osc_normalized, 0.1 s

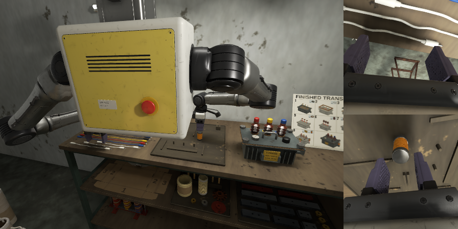R 493 -152 98, 0 0 -100, -100 2 0, 43. L 311 440 60, 0 0 -100, 0 -100 0, 94. Base. Camera -451 -207 573, 90 22 -38, 22 -97 -4

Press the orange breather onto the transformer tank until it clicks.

[0.003, 0.001, -0.051, 0.000, 0.000, -0.007, 0.09, 0.000, 0.000, 0.000, 0.000, 0.000, 0.000, -1.00, 0.000, 0.000, 0.000]
